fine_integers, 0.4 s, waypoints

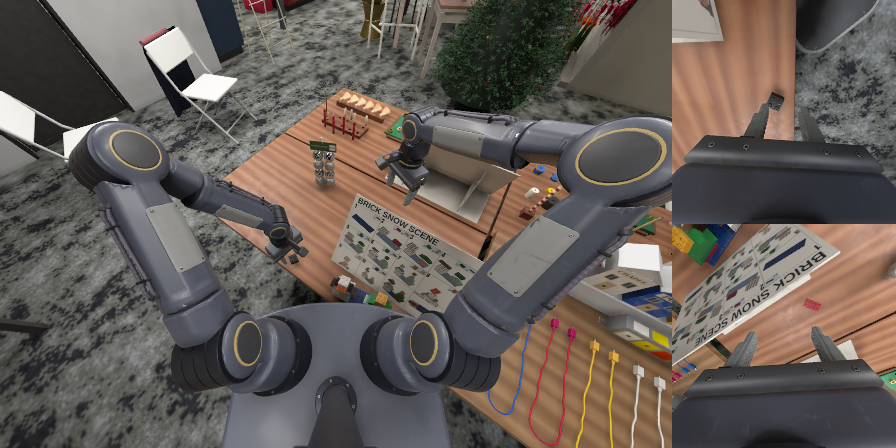R 485 -191 307, 0 0 -100, 89 45 0, 78. L 360 160 112, 0 0 -100, -73 68 0, 43. Base. Head 0 58. Camera 42 0 834, 53 0 -85, 0 -100 0
48457,-19077,30683,-16385,-26742,4,7820,36016,16012,11180,12584,-28749,57,4252,0,0,0,-10,10135

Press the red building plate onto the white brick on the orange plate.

56878,-18186,18396,-19309,-24781,-47,7820,36015,15999,11132,12706,-28686,48,4252,0,0,2,2,10114
